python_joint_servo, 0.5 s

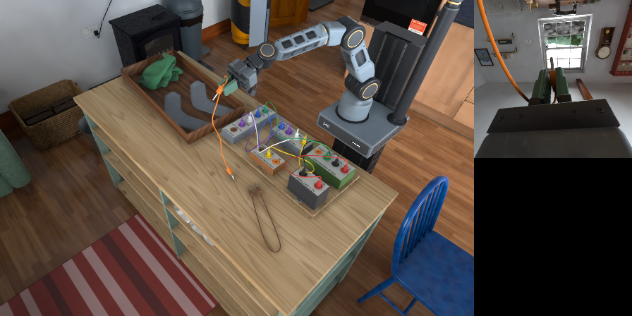R joints 17 24 74 62 17 -72, 718 -151 499, 96 -2 -28, -1 99 -12, 13. Torso joints 571. Base. Camera 1293 562 1171, -45 -50 -74, -75 66 1
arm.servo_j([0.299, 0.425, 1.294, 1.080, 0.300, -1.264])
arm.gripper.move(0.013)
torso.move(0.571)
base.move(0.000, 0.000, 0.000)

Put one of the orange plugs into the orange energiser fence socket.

arm.servo_j([0.301, 0.193, 1.704, 0.914, 0.453, -1.557])
arm.gripper.move(0.000)
